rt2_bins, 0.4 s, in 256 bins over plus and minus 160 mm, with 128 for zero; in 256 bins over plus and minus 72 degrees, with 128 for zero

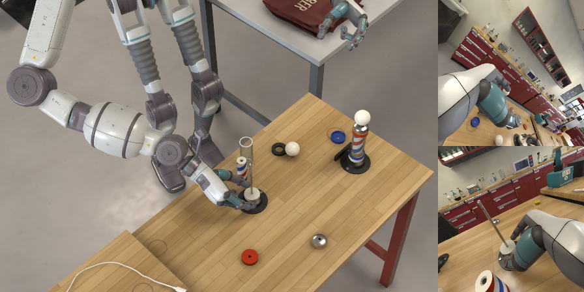R 736 -124 39, 28 74 -61, 94 -34 1, 33, tips 22 21 153, 21 94 155, 9 54 83. L 582 286 308, 43 -89 -18, -90 -44 1, 47, tips 22 -11 153, 21 -103 154, 8 -54 93. Base. Camera 1676 -663 1565, -57 28 -77, 51 86 -6

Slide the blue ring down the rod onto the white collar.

0 126 119 133 128 128 127 173 128 128 128 128 128 128 128 129 132 144 121 88 133 133 143 169 127 128 128 128 130 128 128 128 127 128 128 128
